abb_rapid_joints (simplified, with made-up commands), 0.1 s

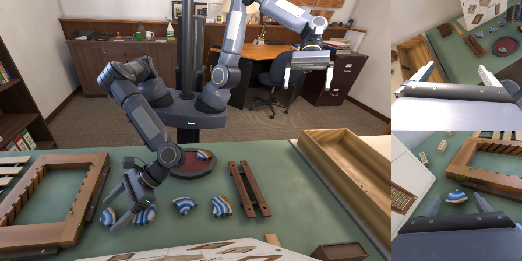R joints -11 81 28 56 72 -85 117, 685 -82 823, 52 -64 -56, -77 -63 0, 81. L joints 47 -20 -17 112 38 62 73, 291 462 1080, 74 -12 -66, -31 -93 -18, 110. Torso joints 458. Base. Camera 930 161 1308, -81 -8 -59, -13 99 4
T_ROB_R: MoveAbsJ [-11.4,81.0,27.7,56.3,72.0,-84.8,117.1], v10, fine, tool0;
T_ROB_R: g_MoveTo 80.7;
T_ROB_L: MoveAbsJ [47.0,-19.7,-17.2,111.6,37.9,62.1,73.0], v10, fine, tool0;
T_ROB_L: g_MoveTo 110.0;
Set_torso [458.5];
Set_base [0.0,0.0,0.0];

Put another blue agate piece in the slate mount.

T_ROB_R: MoveAbsJ [-11.5,81.0,27.8,56.2,72.1,-84.9,117.0], v10, fine, tool0;
T_ROB_R: g_MoveTo 40.6;
Set_base [0.1,0.0,0.0];
